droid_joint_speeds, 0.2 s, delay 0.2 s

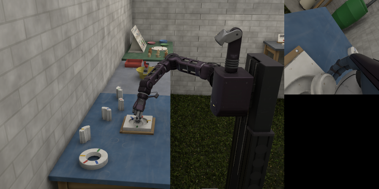R joints 97 48 -115 102 103 -32 -39, 510 -104 69, 22 -3 -98, 18 98 1, 40, tips 13 12 104, 20 64 105, 5 65 105, -8 35 47, -18 35 43. Torso joints 626. Base. Camera 505 1299 807, -1 -92 -39, -100 1 0

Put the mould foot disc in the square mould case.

[0.12, 0.04, -0.12, 0.02, 0.13, 0.02, -0.11, 0.68, 0.000, 0.000, 0.000, 0.000, 0.000, 0.000, 0.000, 0.000, 0.000, 0.000, 0.000, 0.000, 0.000, 0.000, 0.000, -0.042, 0.000, 0.000, 0.00]
